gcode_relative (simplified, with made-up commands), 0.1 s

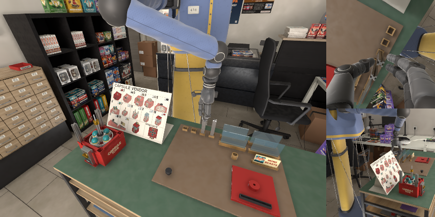R 550 -4 149, -1 0 -100, -100 1 1, 30, tips 0 -27 177, 15 25 178, -15 25 178. Base. Camera 1244 -208 650, -84 -4 -55, -3 100 -2

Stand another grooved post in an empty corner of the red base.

G91 G1 X-0.3 Y0.4 Z-8.4
